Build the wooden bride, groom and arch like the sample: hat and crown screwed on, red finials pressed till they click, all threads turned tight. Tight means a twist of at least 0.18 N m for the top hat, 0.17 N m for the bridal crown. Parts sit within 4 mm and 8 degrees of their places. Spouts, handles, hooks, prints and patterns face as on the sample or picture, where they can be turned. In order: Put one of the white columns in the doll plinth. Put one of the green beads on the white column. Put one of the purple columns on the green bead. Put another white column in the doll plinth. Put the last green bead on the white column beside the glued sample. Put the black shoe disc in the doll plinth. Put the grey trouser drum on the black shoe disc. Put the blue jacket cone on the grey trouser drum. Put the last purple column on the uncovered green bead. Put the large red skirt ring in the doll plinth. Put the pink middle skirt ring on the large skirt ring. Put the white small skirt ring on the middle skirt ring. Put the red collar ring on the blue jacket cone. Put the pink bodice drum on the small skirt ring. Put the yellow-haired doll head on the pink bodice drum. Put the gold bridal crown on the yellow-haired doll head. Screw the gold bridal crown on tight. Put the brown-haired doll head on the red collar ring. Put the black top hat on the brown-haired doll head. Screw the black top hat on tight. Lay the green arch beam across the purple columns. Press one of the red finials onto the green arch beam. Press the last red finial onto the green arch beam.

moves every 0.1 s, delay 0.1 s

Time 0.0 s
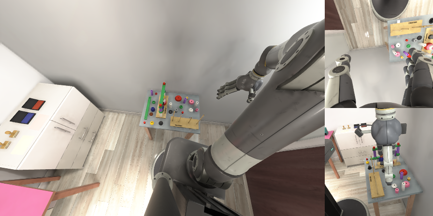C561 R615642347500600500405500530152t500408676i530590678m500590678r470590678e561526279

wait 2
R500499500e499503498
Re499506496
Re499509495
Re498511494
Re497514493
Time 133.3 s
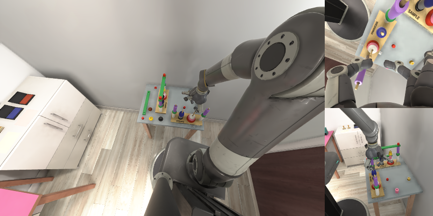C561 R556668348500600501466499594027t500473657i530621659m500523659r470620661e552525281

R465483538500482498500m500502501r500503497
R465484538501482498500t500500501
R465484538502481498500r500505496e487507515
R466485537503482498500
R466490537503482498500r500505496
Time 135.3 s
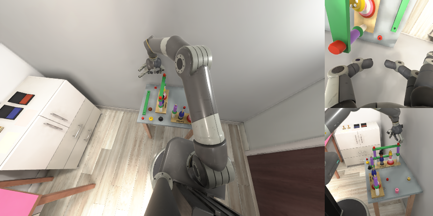C561 R485671425499598520401501489028t500473658i530625657m500524660r470625656e528565328

R502549499501500501500
R502547499
R501546500
R500545500
R501541500
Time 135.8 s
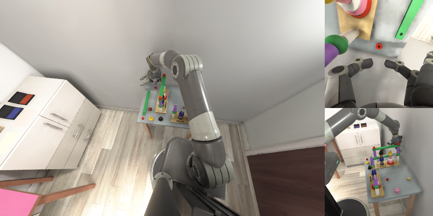C561 R484698425498598520401500489028t500473658i530625657m500524660r470625656e526578335

R501536499
R500526499
R500516500
R500506500
R500501500
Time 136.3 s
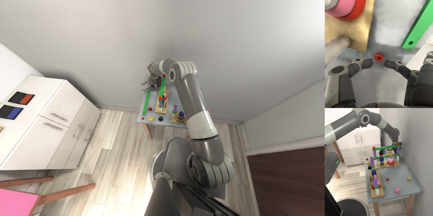C561 R485713425498598520401500489028t500473658i530625657m500524660r470625656e524588339

hold
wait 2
R500504500
R499508500t500504500m500496500
R499510500t500505500m500495500
R499507500
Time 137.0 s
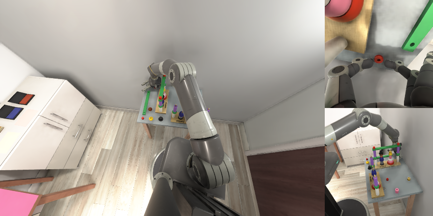C561 R484715425498598520401500489025t500475658i530625657m500523660r470625656e524590339

R500503499t500504500m500495500
Rt500503500m500495500
Rt500499499m500498499r500499501
Rt500501498i500497502m500496498r500495504
Rt500502497i500492507m500495496r500493506
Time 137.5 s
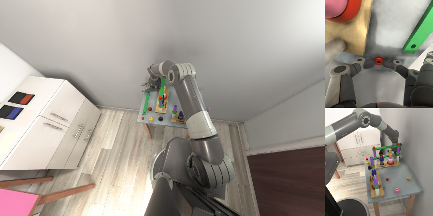C561 R484716425498598521401500489019t500477659i530625657m500519660r470625657e523591339

R500495500i500492507m500495498r500493506
R500487500t500504498i500492506m500494498r500492506
R500475500i500492506r500492506
R500465500i500492506r500492506
R500456500i500492505r500492505
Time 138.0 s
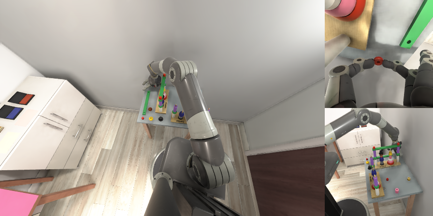C561 R484709425498598521401500489019t500477658i530613666m500519660r470613666e524587338

R501450500i500493505m500494497r500492505
R501448500i500497502r500492505
R501449500i500496502r500492505
R500449500i500501499r500492504
R500449499
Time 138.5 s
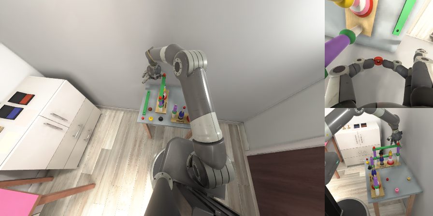C561 R484681425498598521401500489019t500477658i530603673m500519660r470602673e527571332

R504450494500498500500
R510455486500495500500r500496501
R519467473499492500500
R526480463499489500500
R529488458499487500500
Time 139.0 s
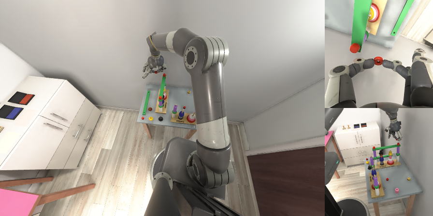C561 R490658416495598521402500479019t500477658i530603673m500519660r470594676e534555322

R529491457499487500500
R529493457499487500500
R529493457499487500500
R529492457499487500500
R530493457499487500500
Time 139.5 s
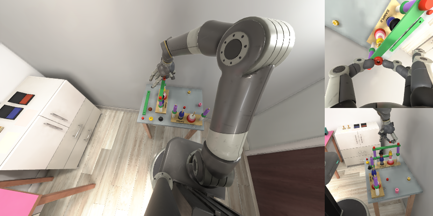C561 R506653392490598519410500456019t500477658i530603673m500519660r470594676e548537304

R530496457499487500500
R529500457499487500500
R529506458499487500500
R529512458499487500500
R528515458499487500500
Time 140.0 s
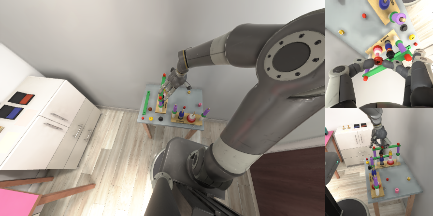C561 R522653369486598516425500434019t500477658i530603673m500519660r470594676e557527284

R528516459499487500500
R528517460499488499500
R526518462499489499500
R521520469499490500500
R515522478499493500500
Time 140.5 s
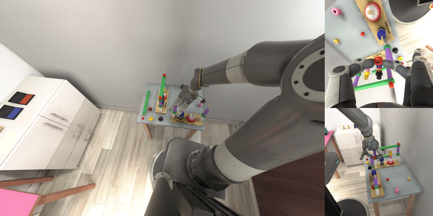C561 R537662347483598513442500419019t500477658i530603673m500519660r470594676e558523271

R508519488499496500500
R503513495
R501507498
hold
hold
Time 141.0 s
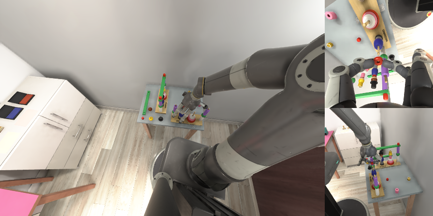C561 R541670342482598511446499416019t500477658i530603673m500519660r470594676e562524274

hold
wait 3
R500506500
R499512501
R499513501
R500512500
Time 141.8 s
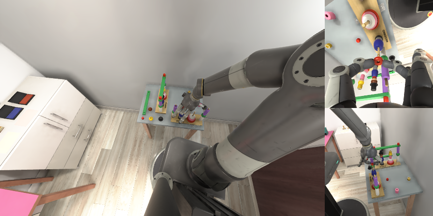C561 R540673342482598511446499416019t500477658i530603673m500519660r470594676e564525277

R500510499
R500510500
R500516500
R500522500
R500523500500499499500e498510524
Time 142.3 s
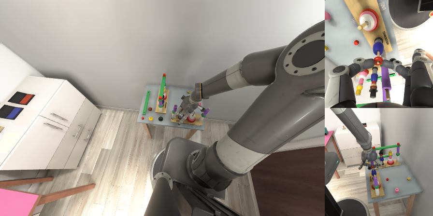C561 R540681342482598511446499416019t500477658i530603673m500519660r470594676e567528284

R500520500499497497500t500503499i500504498m500495497e492508523
R499512500498497496500t500501500i500501499m500498499e490505516
R500505501498498497500t500499500i500499500m500501500e491502507
Rt500498500i500499501m500503500
Rt500496500m500504500
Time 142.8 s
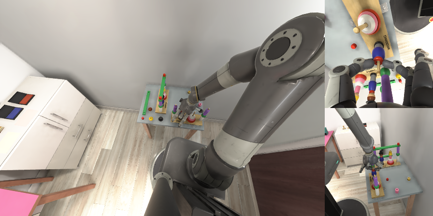C561 R540689342486599507450499414019t500476658i530603673m500519660r470594676e565532294

Rt500497500i500504498m500504500r500506498
Rt500499500i500512492m500503500r500518491
R500499499i500515489r500518490
R500494499i500510493r500516490
R500489500i500505496r500515489
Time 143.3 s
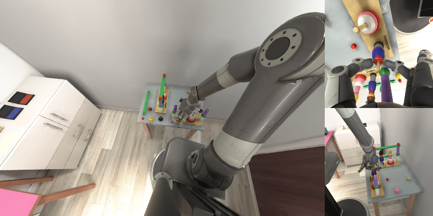C561 R540688342486599507449499414026t500474658i530614666m500524660r470610668e564532294

R500488500i500505496
R500490500i500507494r500509493
R500494500i500507494
hold
R500500500i500503497
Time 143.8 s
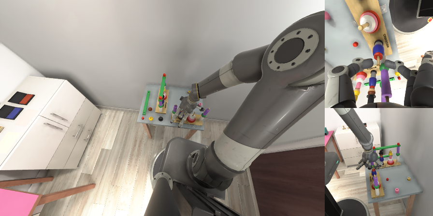C561 R540683342486599507449499414026t500474658i530622659m500524660r470625657e564530289

hold
hold
Rt500493508i500503497m500508507
Rt500473519i500505496m500528518
Rt500452520m500552519
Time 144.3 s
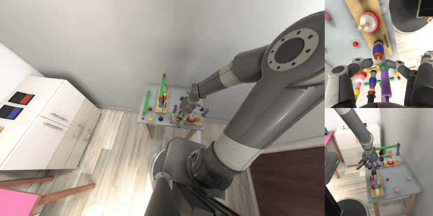C561 R540683342486599507449499414033t500471662i530621660m500528664r470625657e564530289

Rt500443511i500503497m500557510
Rt500459503m500540501
Rt500477498m500520497
Rt500488497
hold
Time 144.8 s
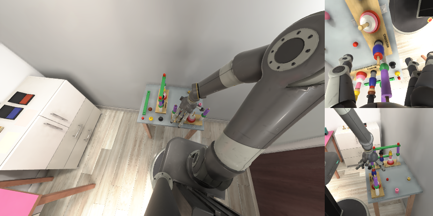C561 R540683342486599507449499414152t500412678i530625657m500589678r470625657e564530289

R500499500t500501498m500496500
R500492500t500511499m500488500
R500484500m500488500
R501478500t500510499m500489499
R503474502500501499500t500508500m500489500
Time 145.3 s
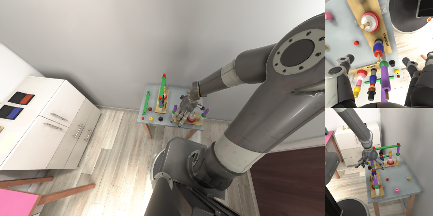C561 R540677342486599508449500414134t500419676i530625657m500577678r470625657e562527283

R508475506499504499500t500507500m500488500
R513478509498506498500t500507500m500488500
R517482512498507497500t500507500m500488500
R520486514498509497500t500507499m500488500
R520489514498510497500t500508499m500488500
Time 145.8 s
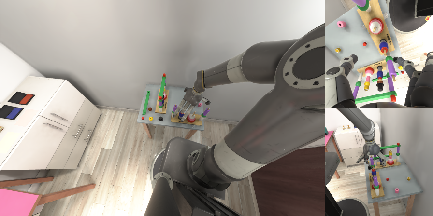C561 R547666346491599507441500419109t500429676i530625657m500561678r470625657e559524276

R521492514497509497500t500508499m500488500
R521496514497509497500t500509500m500488500
R521500515498509497500t500509500m500488500
R520504515498509497500t500510500m500488500
R520507514497509497500t500510500m500488500
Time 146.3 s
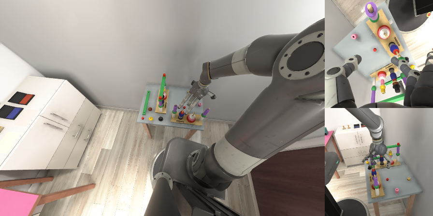C561 R559664355497600503427499431080t500440676i530625657m500543678r470625657e562526280

R520511515497509497500t500510500m500488500
R520514514497509497500t500511500m500495500
R518517512498508497500t500512500m500495500
R516520511498507498500t500512500m500497500
R514522510498507498500t500512500
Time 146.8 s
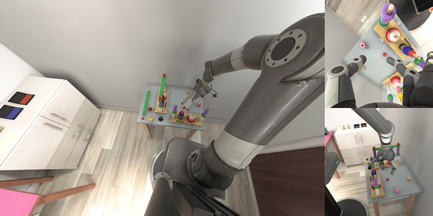C561 R569671362501600497417499444054t500454676i530625657m500532678r470625657e567532292

R515524510498506498500t500512500
R514524510499506499500t500501499i500499501m500496499
R513523509499506499500t500503499i500494505m500492498r500497503
R514523509498506498500t500501500i500500501m500499500r500500499
R514523510498506498500t500505500i500499501m500498500r500499500
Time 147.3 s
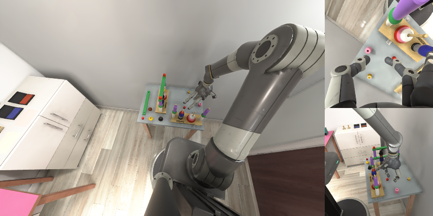C561 R577685367503600493411499455038t500464675i530622659m500525677r470624658e571541305

R514523510498506499500t500502500i500503497m500504501r500502498
R514523510498506499500t500500501m500502500
R514523509498506499500t500502501m500503501e502520520
R512522508499505499500e501519518
R508518506499504499500t500503500e503515513
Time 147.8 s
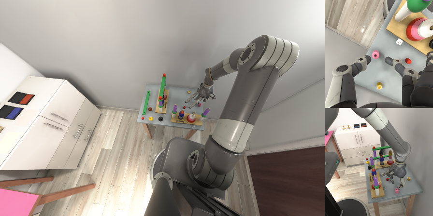C561 R585698373504599487406499466038t500466676i530624657m500528678r470625657e575553317

R504513502
R501506501
hold
hold
hold
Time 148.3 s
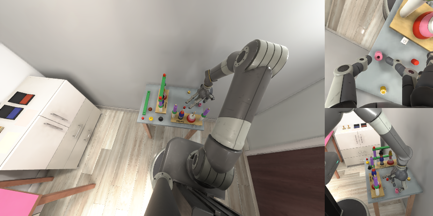C561 R587703374504599486405500469037t500468676i530625657m500529678r470625657e576558321

hold
R500504500
R500509500
R499513500
R499515501t500505500m500495500
R500513500t500506500m500494500
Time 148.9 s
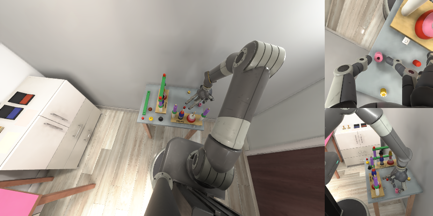C561 R586707374504599486405500468037t500468676i530625657m500529678r470625657e576561324

R501508500
Rt500506500m500494500
R500501500t500506500m500494500
Rt500501500m500499500
Rt500504498i500498502m500494497r500498502
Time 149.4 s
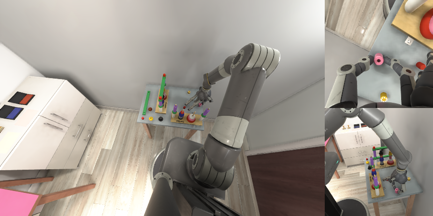C561 R587710374504599487405500468024t500475676i530625657m500522679r470625657e576562325

R500499500t500507497i500496504m500488495r500493506
R500495500t500510496i500493506m500484494
R500488499i500492506r500492506
R499477498i500492506r500492506
R497467496500499500500i500492506r500492506
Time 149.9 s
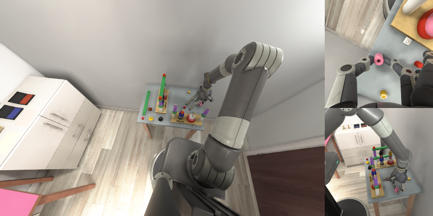C561 R586706374504599487405500468022t500476675i530617663m500521678r470617663e576561323

R495459494500498500500i500492505r500492505
R494454493500498500500i500492505r500492505
R492454488500497500500i500492505r500492505
R489456483499495500500i500492505r500492505
R482463475499492500500i500492504r500492505
